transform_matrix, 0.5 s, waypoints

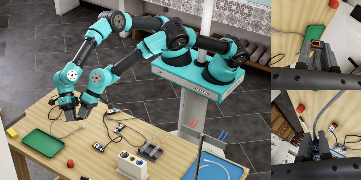R 850 -171 136, 35 55 -76, -81 -24 -54, 15. L 818 -121 167, 58 -7 -81, 80 24 55, 24. Camera 1722 921 1362, -61 -50 -61, -63 77 0
right matrix: 0.476 -0.805 0.353 0.850 -0.803 -0.236 0.547 -0.171 -0.358 -0.544 -0.759 0.136; gripper: 0.015
left matrix: -0.152 0.800 0.581 0.818 0.969 0.236 -0.071 -0.121 -0.194 0.552 -0.811 0.167; gripper: 0.024

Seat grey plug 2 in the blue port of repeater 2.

right matrix: 0.474 -0.806 0.354 0.851 -0.805 -0.233 0.546 -0.178 -0.358 -0.544 -0.759 0.134; gripper: 0.000
left matrix: -0.148 0.800 0.581 0.818 0.968 0.237 -0.079 -0.123 -0.201 0.551 -0.810 0.166; gripper: 0.000
